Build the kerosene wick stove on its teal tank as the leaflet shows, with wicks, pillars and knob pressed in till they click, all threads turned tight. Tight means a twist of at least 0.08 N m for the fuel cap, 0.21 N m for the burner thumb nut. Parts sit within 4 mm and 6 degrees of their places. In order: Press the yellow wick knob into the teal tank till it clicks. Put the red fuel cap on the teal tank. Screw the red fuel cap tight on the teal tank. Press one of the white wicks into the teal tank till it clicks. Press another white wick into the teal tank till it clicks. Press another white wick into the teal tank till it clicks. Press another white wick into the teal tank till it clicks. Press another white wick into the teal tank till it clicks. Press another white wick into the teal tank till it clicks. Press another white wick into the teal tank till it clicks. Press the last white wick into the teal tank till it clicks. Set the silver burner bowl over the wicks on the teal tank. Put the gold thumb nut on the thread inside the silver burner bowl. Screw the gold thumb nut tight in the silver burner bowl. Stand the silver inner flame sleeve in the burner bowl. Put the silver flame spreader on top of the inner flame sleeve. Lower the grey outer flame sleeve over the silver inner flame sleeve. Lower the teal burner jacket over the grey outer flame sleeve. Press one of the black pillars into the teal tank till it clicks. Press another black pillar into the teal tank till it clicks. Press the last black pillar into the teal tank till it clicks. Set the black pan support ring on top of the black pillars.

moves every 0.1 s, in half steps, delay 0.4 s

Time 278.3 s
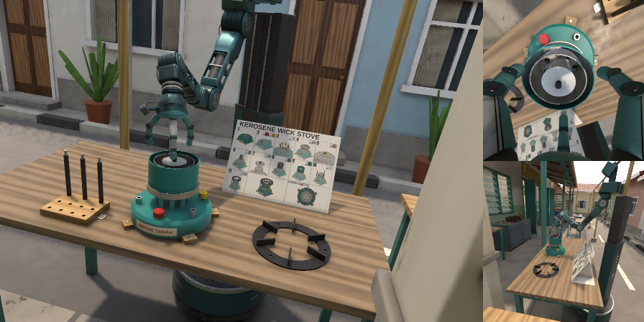C521 R451583487501600500473500596122t500425653i557533653m442533652e469557557

R455500502500508500500t500510500i490494500m510494500
R455500502500510500500t500510500i489494500m510494500
R455500502500510500500t500509500i489494500m510494500
R455500502498508501500t500511500i489494500m510494500
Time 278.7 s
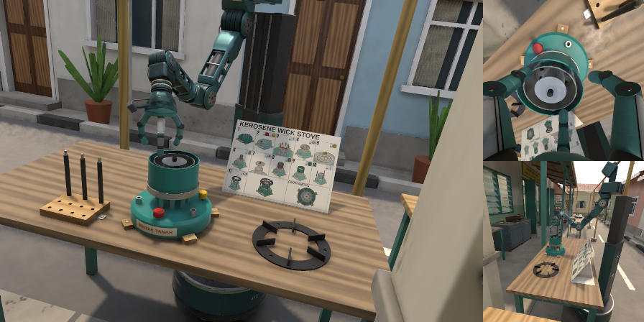C521 R442583487501600500479500598094t500437653i545526653m455526652e465556556

R455500502499508503500t500512500i489494500m510494500
R455500502501508502500t500512500i489494500m510494500
R455498502500508500500t500513500i495497500m509495500
R455498502500508500500t500513500i495497500m504497500
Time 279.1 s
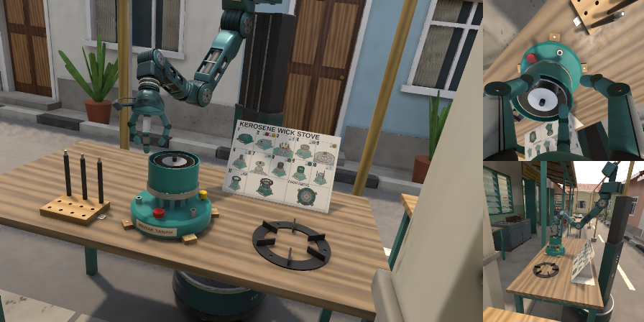C521 R433583488501600500485500599067t500449653i532519653m468519652e461554556

R455500502500508500500t500513500m503498500
R455500502500508500500t500503499i495497499m504498499
R455500502498508501500t500508496i487493494m513493494
R457500501498508501500t500505500i500500499m501500500
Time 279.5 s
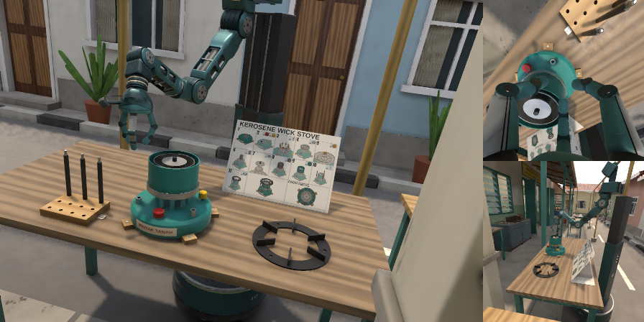C521 R424582488501600500491500600039t500465653i521512653m479512653e456551555

R455500502500506500500t500508498i493496496m506496497
R455500502500506500500t500513495i487492492m513493492
R455500502501508502500t500499500i503502501m497502501
R460500501t500495503i510506505m491505505
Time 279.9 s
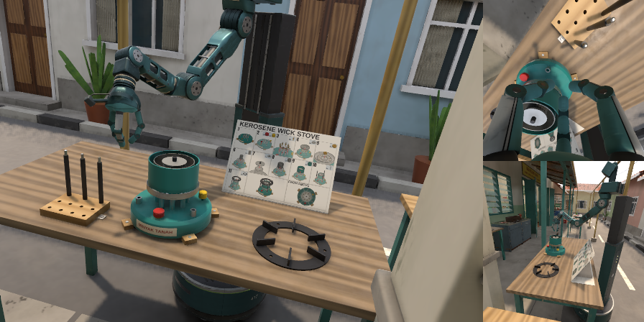C521 R415583488501600500497500600022t500476651i514508651m486508651e452548555

R461502500498506501500m490506505
R467506501498506501500
R472510502
R478514500500504500500
